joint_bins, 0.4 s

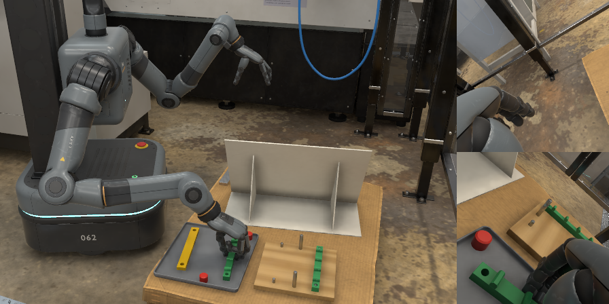R joints -22 30 2 116 18 -57 21, 438 -418 170, 0 0 -100, 98 -21 0, 16, tips 17 28 124, 25 61 124, 6 60 126, -13 40 67. L joints 28 22 -7 124 18 -111 25, 553 222 457, 0 0 -100, -100 0 0, 96, tips 17 13 122, 29 -106 123, 6 -107 125, -18 -107 121. Torso joints 57. Base. Camera 346 -1506 1000, 6 90 -43, 100 -7 1

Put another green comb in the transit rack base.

130 130 129 130 130 125 128 0 129 134 126 128 126 127 128 127 126 128 128 128 128 128 128 128 128 128 128 255 128 128 128 128 128 128 128 128 128 128 128 128 128 128 128 128
